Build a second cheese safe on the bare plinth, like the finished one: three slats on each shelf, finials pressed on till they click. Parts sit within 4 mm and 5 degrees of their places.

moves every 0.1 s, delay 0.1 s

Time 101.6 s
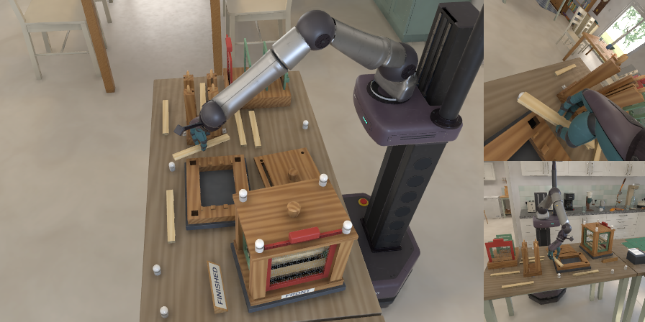C546 R466749510505600501449502586016t515531624i524562625m505562625r490542557l478542551e546640503

R517494480499477498500r499501499
R518495479498476497500
R518495479498476497500
R517495480498476497500
R517495480498477497500
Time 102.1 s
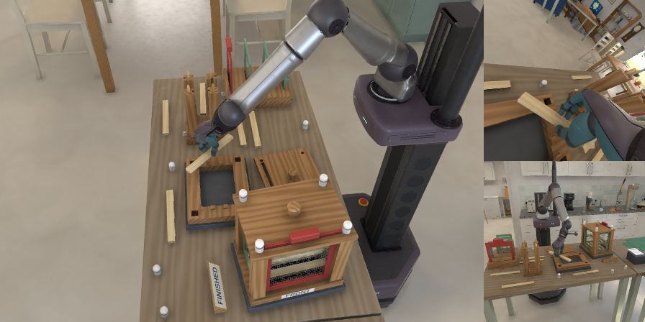C546 R473747501509600501422507562016t515531624i524562625m505562625r490542556l478542551e552631504

R517495480498477497500
R517495480497477497500
R517495480497476498500e506488515
R517495480497476498500
R518496479497476497500i496481493r500501500
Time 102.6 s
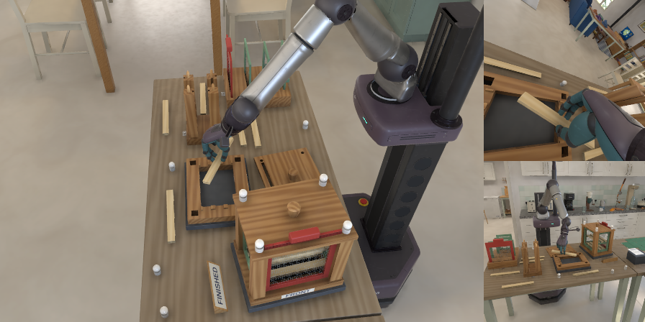C546 R480746491513599502405512530016t515531624i524562625m505562625r490542556l478542551e556626509

R517497480496477497500
R517501480496478497500
R516507481496478497500
R514515484497482498500
R509522490498488498500
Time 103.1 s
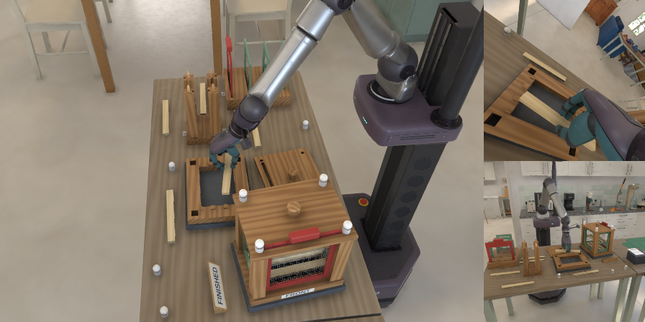C546 R487747482516599502401517496016t515531624i522562625m505561625r490543556l478542551e555624515

R506523495499494499500
R503517498
R502510500
R500504502
R501502501t502533486i499481492
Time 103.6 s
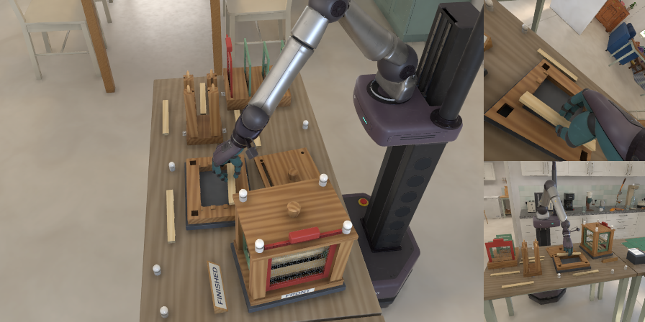C546 R488755481517598502402517491016t515531624i522562625m505561625r490543556l478542551e552628512

hold
R501500501
hold
hold
hold
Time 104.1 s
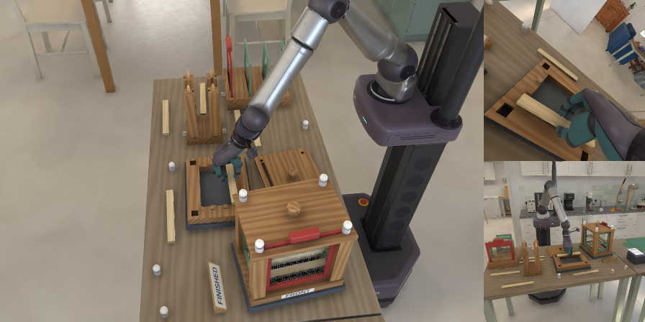C546 R488755481517598502402517491016t514530624i524561625m505561625r490543556l478542551e552628512

R499500500500501500500
R498502499500502500500
R498504499
R500504500
R501504501
R501504501t505534485
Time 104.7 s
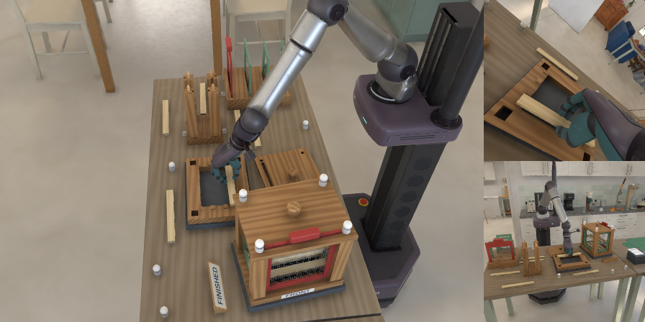C546 R488756480518598502402518493016t514530624i524561625m505561625r490543556l478542551e551630511

R500504501
R498503500
R497502500499500501500
R496502501499501503500
R499502501499501507500
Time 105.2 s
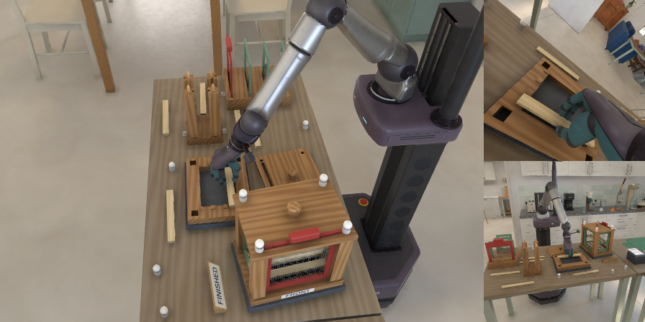C546 R487758480517599501402517493016t514530624i524561625m505561625r490543556l478542551e551631509

R503503501499500510500
R506506503499500511500
R506502502499500511500e548525412
R504498501499500508500m501486494e541524432
R502498501500500505500e526518459
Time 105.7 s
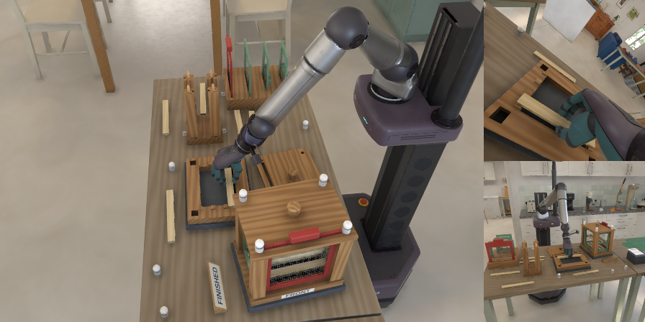C546 R487759480503600500400503493016t514530624i524560625m505561624r490543556l478542551e566636480

hold
R501499501
hold
hold
R502499501t502520493i498490497m499492497
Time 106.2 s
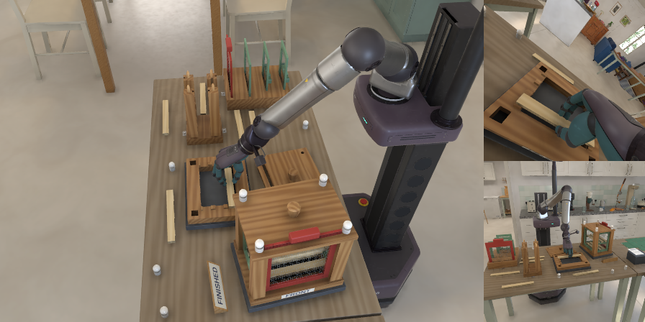C546 R487759480500600500400500493016t515530624i524560625m507561625r490543556l478542551e569638475

R503498501t500502500i500499500m500499500
R503497501t500498500i500502500m500502500
R502495501t500496500i500503500m500503500
R501489501t500496499i500503499m500503499
R500481501t500497500
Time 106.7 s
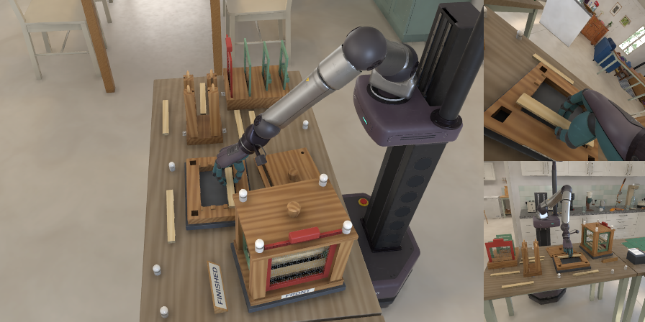C546 R488757480500600500400500493023t515526624i524564625m507565625r490543556l478542551e570637476

R493472497m500502500r500500501l500500501
R483465492500499500500t500500501i500502501r500498503l500498504
R466468483t500501500m499501501r500499503l501497504e461478577
R452476476500498501500t500502500r500498506l500499504
R445490471500498500500m499501500r500500504l500500502
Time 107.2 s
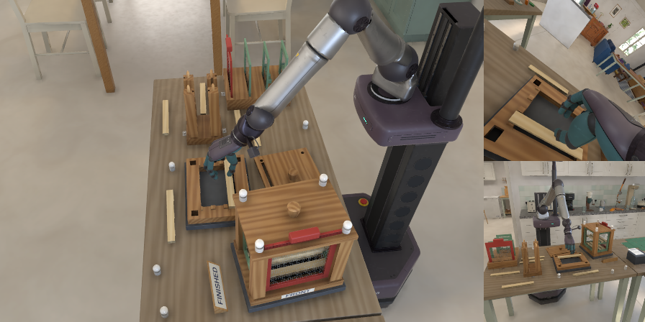C546 R477745475500600500400500492027t515525624i524567625m507567625r490541560l478539555e559627501

R443499468499497500500r500500504l500500502
R443505468499497500500i499501500r500500502l501500502
R444509469r500500502
R448515472499498500500l501500502
R454522475r500500501l500500502
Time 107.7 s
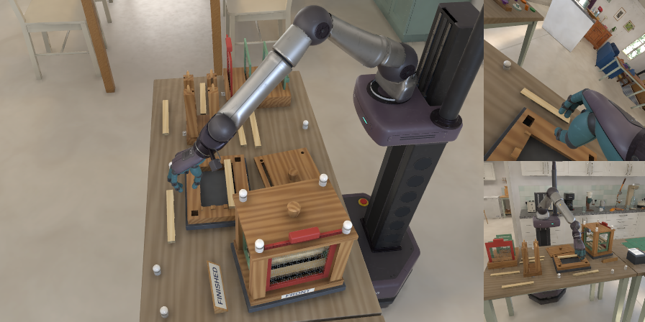C546 R452748462501600500401501489026t515526624i523568625m506567625r490541565l479540558e541647509

R468526482500498501500r500499501
R482527489
R494521494r500499501l501499501
R499514498
R501507500
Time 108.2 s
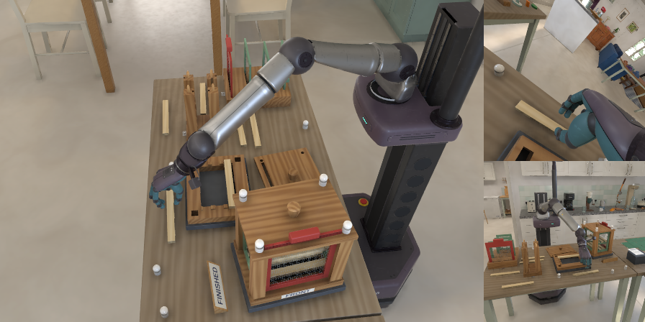C546 R443758457500600500401500487026t515526624i523568625m506567625r490540566l479539560e535663506

R501504501
hold
hold
hold
R501508500t500497500i500503500m500503500
R500518500499500500500
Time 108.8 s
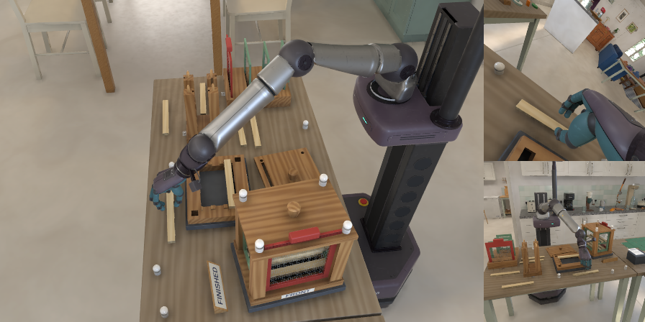C546 R443759457500600500401500487027t515526624i523568625m506568625r490540566l479539560e535664505

R500526501e495523499
R501526501e495523499
R501519501
R501512501
R501506501
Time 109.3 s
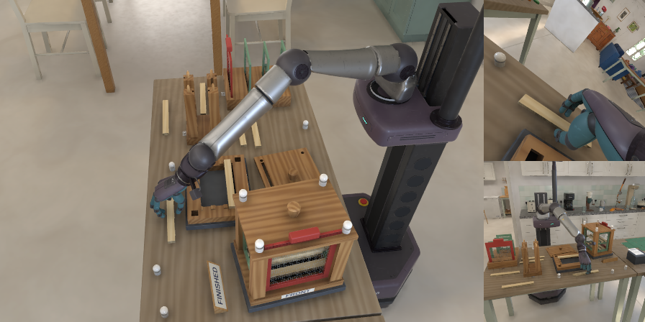C546 R442769456500600500401500487032t515523624i523571626m506570625r490540566l479539560e534672505

R501503501
hold
R501500501
hold
hold
Rt500505500i500495500m500495500
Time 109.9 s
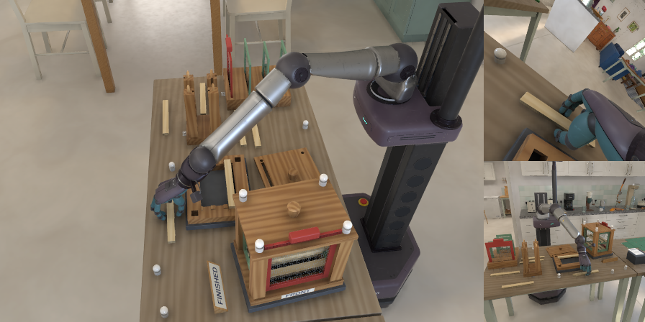C546 R442770456500600500401500487032t515523624i523571626m506570625r490540566l479539560e534672504

hold
Rt500505500i500494500
Rt500504500i500494500m500495500
Rt500504500i500494500
Rt500501500i500499500m500495500
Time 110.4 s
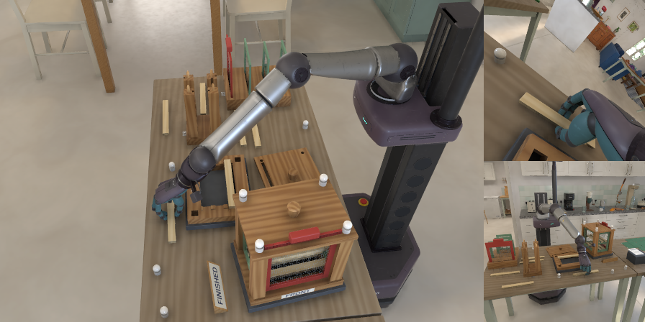C546 R442770456500600500401500487020t515529625i524563626m506564625r490540566l479539560e534672504

Rt501506498i500496499m500498499
Rt502520493i499490496m499492496r500500498l500501498
Rt504533486i498483493m499486493r500500497l501500497
Rt504535484i497482492m499484492
R501494501t504534485i496482493r500500497l501500497
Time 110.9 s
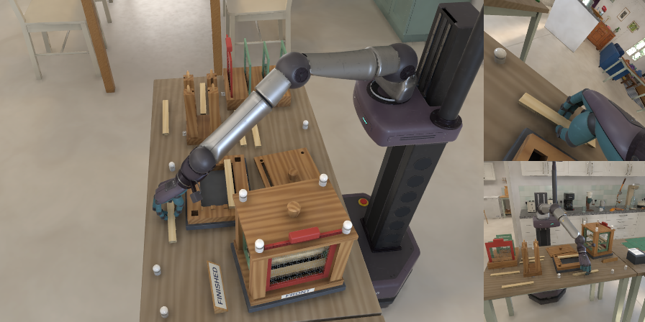C546 R442770456500600500401500487016t515531624i525561625m506562625r490540564l479539557e534672504

R501485501i496482493m499484492r500500497
R504473503l500500497
R510461507500501499500i498481493r500500497l500500498
R520456513500501497500
R530457520501501495500r500501497l500501498
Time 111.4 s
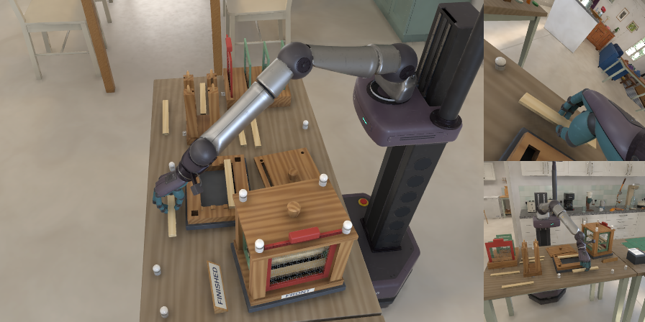C546 R445759458501600500401501488016t515531624i523562625m506562625r490540560l479539554e536661507

R539463526501501494500
R546471530501501493500e518448524
R550478532501501493500r500501499l500501499e519452524
R552485533501501493500e520458523
R550493532501501493500
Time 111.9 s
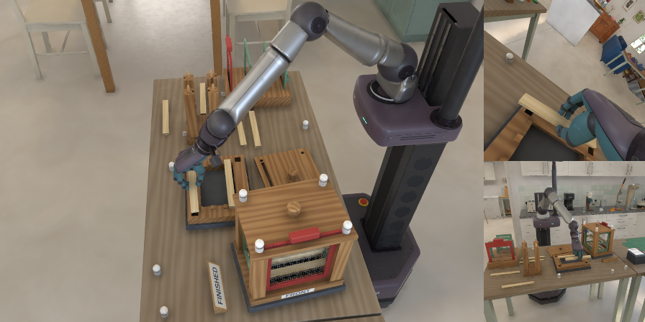C546 R465747470510600501401510489016t515531624i524562625m506562625r490541557l478541552e544638516

R546505530501501493500r499501499l500501499
R536514523501501494500
R523520515
R511519507r500502499
R505515503
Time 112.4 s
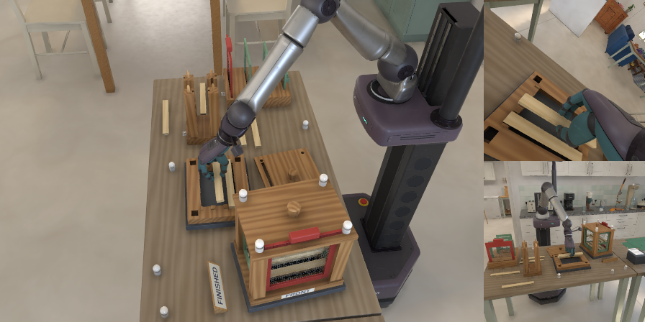C546 R479752479517599502402517491016t515531624i524562625m506562625r490542556l478542551e548632518

R502509501500500499500
R501505501
hold
R501501501
hold
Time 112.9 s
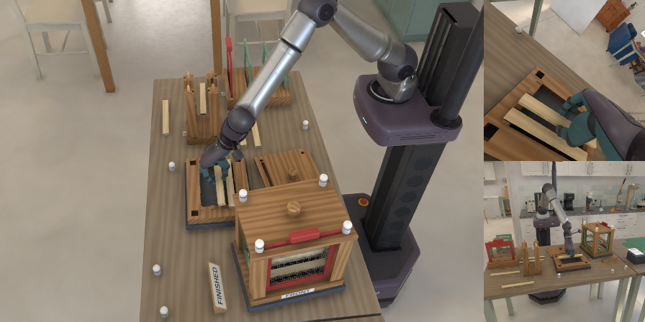C546 R479755479518598502402518491016t515531624i524562625m506562625r490543556l478542551e547634517

hold
R500501501499501501500
R499503500498501501500
R499504500
R500504500499501500500
R500504501
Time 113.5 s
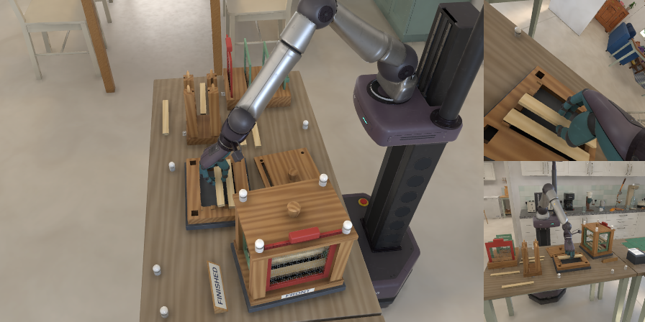C546 R479756479517599500402517492016t515531624i524562625m506562625r490543556l478542551e546635516

R501505501
R499504501
R498503501
R497502501500500501500
R497502501500500503500
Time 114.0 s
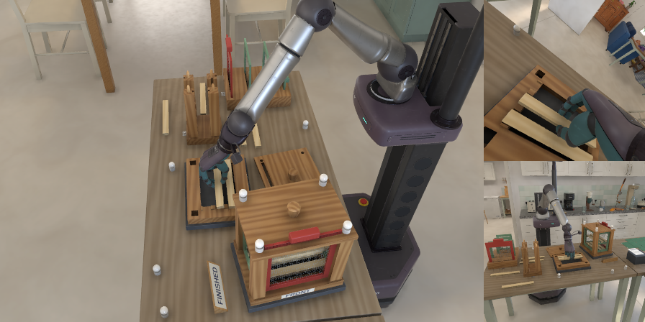C546 R478758478517599500402517492016t515531624i524562625m506562625r490543556l478542551e545636515

R499502501499500507500
R503503501499500510500
R505505502499500512500
R505502501499500511500
R504499501499500508500m500486494
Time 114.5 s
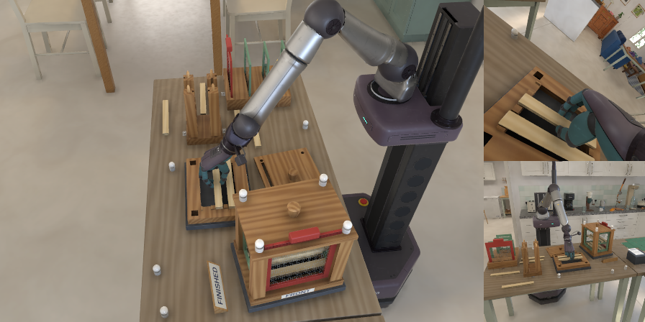C546 R478759479505600499400505492016t515530624i524561625m506561624r490543556l478542551e554636495

hold
R502499501e509506482
Re504503491
hold
hold
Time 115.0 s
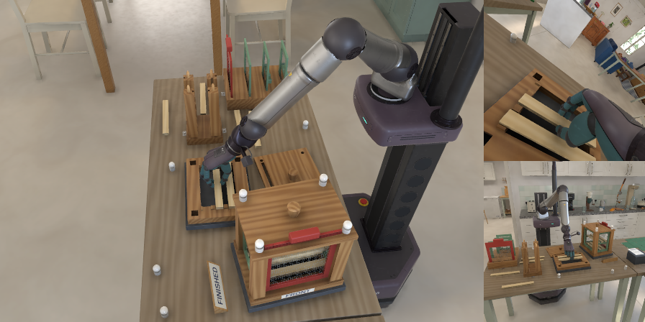C546 R478759479500600498400500492016t515531624i524561625m507562624r490543556l478542551e559638485

hold
R502499501t503527490i498486495m499489495
Rt501509498i499495499m500496499
R502498501t500499500i500501500m500501500
R502496501t500497500i500503500m500503500
R502489501t500496500i500504500m500504500
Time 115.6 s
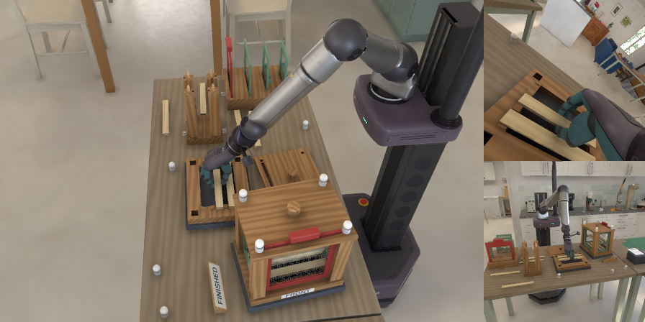C546 R478759479500600498400500492019t515529624i524563626m507563625r490543556l478542551e560637485

R502480502
R502467506t500497500m500502500
R502456513i500502500r500498502l500499502
R505453527500499500500t501500500r500499503l500499503
R509455540t500501500m499500500r500498506l501498506
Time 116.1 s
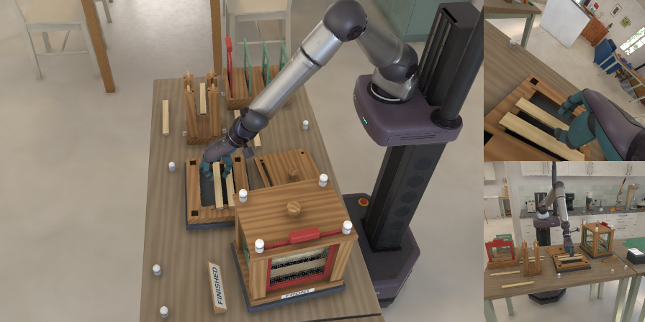C546 R479747481500600498400500492027t515525624i524567626m507567625r490542557l478541552e560624503

R513463551l500499504
R514468556500499500500l500500503
R514473559r500500502l500500502
R514474560500498500500r500500502
R515476559r500500502l501500502
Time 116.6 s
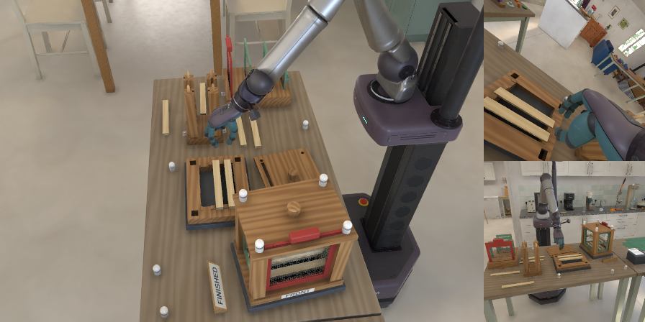C546 R484732503500600498400499491026t515526624i524568626m506567625r490541563l478540557e567612528

R515476559501499500500r500500502
R514475559501499500500l501500501
R514475560l500499501e532495561
R514475561r500499501e535497556
R514475561500499500500e537500552
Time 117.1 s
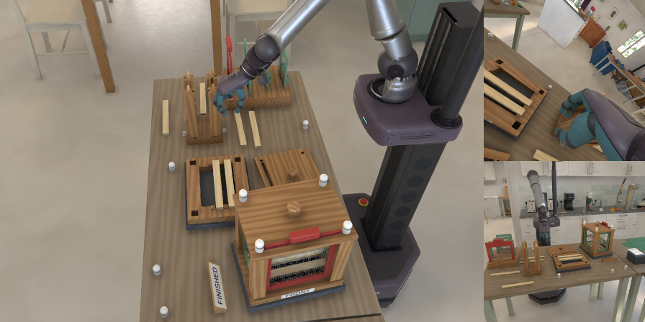C546 R490721529500600499401499489026t515526624i524568626m506567625r490541565l479539559e581608555

R515476561
R515480561500498500500
R513497553
R510519542
R506542525
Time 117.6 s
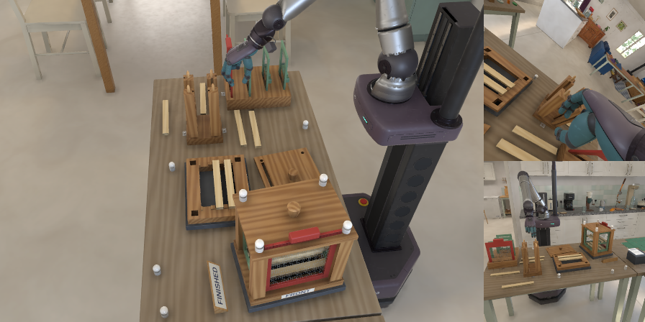C546 R496714554499600499401499487026t515526624i524568626m506567625r490540566l478539560e593612574

R503556512
R502563503
R502565500501500500500
R502562499
R501557500
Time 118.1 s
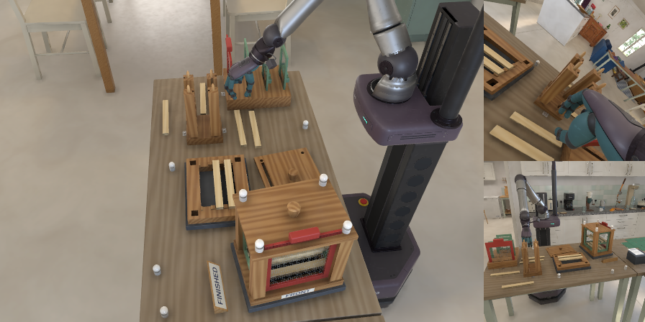C546 R497740559500600499401500487026t515526624i524568626m506567625r490540566l478539560e575619573

R501546501
R501536501
R502523500
R501514499
R501507500
